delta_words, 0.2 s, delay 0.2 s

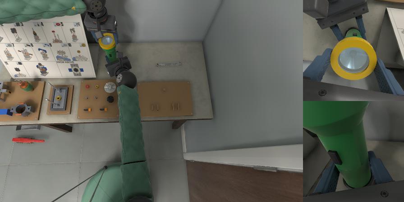R -181 740 483, -43 36 83, 89 0 46, 49. L -181 614 482, 0 100 0, -100 0 10, 74. Camera 789, 2 95 31, 100 -2 0

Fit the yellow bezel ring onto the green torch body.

R up 1 tipaway 0 close 13 L down 2 cw 17 open 11
